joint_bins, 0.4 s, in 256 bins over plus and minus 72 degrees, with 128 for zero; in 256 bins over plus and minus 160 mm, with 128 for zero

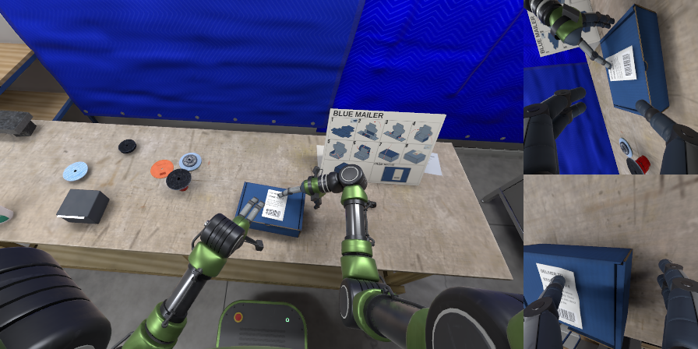R joints 5 6 87 59 -91 90, 523 -118 970, 7 32 -94, -5 -94 -33, 126, tips 0 -75 146, 12 74 147, -12 74 147. L joints -33 -22 134 -7 -98 1, 404 45 1089, 74 -35 -57, -46 37 -81, 69, tips 0 44 144, 12 -42 145, -12 -42 145. Torso joints 800. Base. Head 3 57. Camera 101 3 1792, 54 3 -84, 5 -100 0

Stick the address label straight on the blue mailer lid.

127 123 138 128 130 134 255 128 128 128 128 128 128 128 128 128 128 128 128 128 128 128 140 128 128 128 128 128 128 128 128 128 128 128 128 128 128 128
